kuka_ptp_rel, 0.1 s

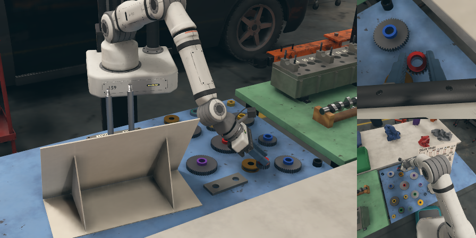R joints -21 58 83 82 38 56, 684 380 67, 18 72 -67, 97 -24 1, 32. Torso joints 493. Base. Camera 1887 -136 902, -86 18 -48, 19 98 2

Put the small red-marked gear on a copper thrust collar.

PTP_REL {A1 1.55, A2 -2.55, A3 2.31, A4 -3.64, A5 3.52, A6 -1.08}
GRIP(16.9)
